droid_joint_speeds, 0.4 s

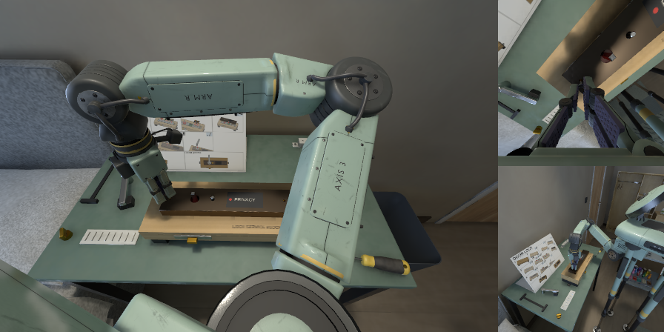R joints 7 112 -72 124 -62 92 145, 398 316 149, 0 -1 -100, -41 -91 1, 8. Torso joints 606. Base. Head 22 48. Camera 229 29 534, 62 25 -74, 37 -93 0

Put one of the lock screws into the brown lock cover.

[0.00, -0.02, -0.05, 0.03, -0.04, -0.04, 0.01, 1.00, 0.000, 0.000, 0.000, 0.000, 0.00, 0.00]
